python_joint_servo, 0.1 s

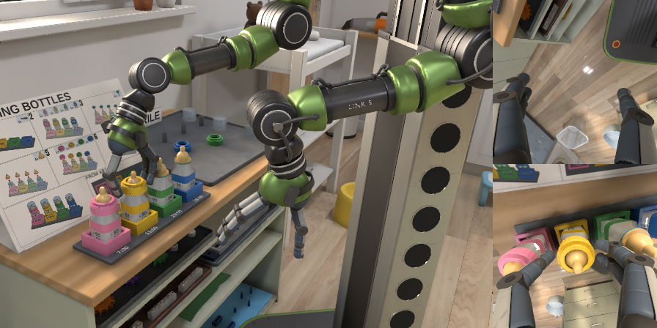R joints -21 4 77 18 -47 148, 492 -38 115, -3 -4 -100, -72 -70 5, 61, tips 0 -39 145, 12 38 147, -12 39 147. L joints 0 -29 107 0 -100 0, 258 219 119, 30 0 -95, -95 0 -30, 126, tips 0 75 145, 12 -74 147, -12 -74 147. Torso joints 784. Base. Camera 429 911 592, -18 -89 -41, -98 17 5
right.servo_j([-0.370, 0.070, 1.339, 0.320, -0.827, 2.590])
right.gripper.move(0.061)
right.move_thumb(0.000, -0.039, 0.145)
right.move_index(0.012, 0.038, 0.147)
right.move_middle(-0.012, 0.039, 0.147)
left.servo_j([-0.006, -0.511, 1.876, 0.003, -1.754, 0.002])
left.gripper.move(0.126)
left.move_thumb(0.000, 0.075, 0.145)
left.move_index(0.012, -0.074, 0.147)
left.move_middle(-0.012, -0.074, 0.147)
torso.move(0.784)
base.move(0.000, 0.000, 0.000)

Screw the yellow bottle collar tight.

right.servo_j([-0.359, 0.161, 1.239, 0.486, -1.105, 2.044])
right.move_index(0.012, 0.039, 0.147)
right.move_middle(-0.012, 0.040, 0.147)
